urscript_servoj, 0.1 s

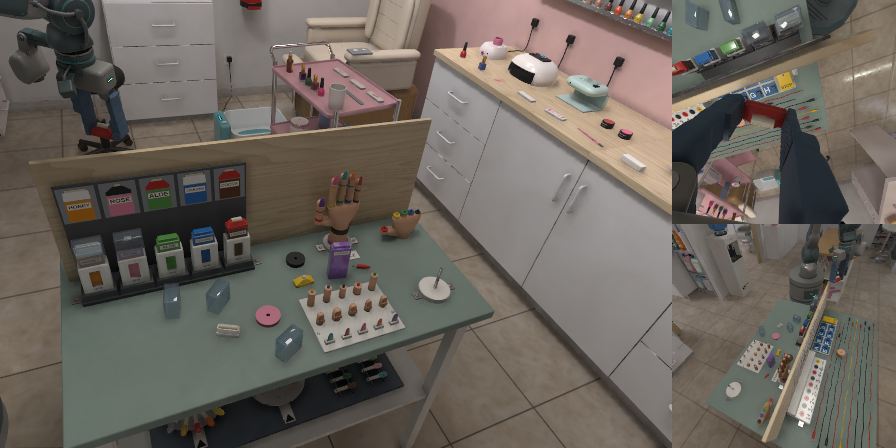R joints 7 11 97 6 67 -24, 539 -35 365, 9 9 -99, -26 96 6, 49. Torso joints 157. Base. Camera -50 -821 878, 73 28 -63, 44 -89 12
servoj([0.1178, 0.1986, 1.6929, 0.1065, 1.1704, -0.4157])
rq_move(117)
set_torso([0.157])
set_base([0.000, 0.000, 0.0000])

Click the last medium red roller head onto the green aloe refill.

servoj([0.2207, 0.1743, 1.6842, 0.1144, 1.2278, -0.6739])
rq_move(144)
set_base([0.000, 0.000, 0.0001])
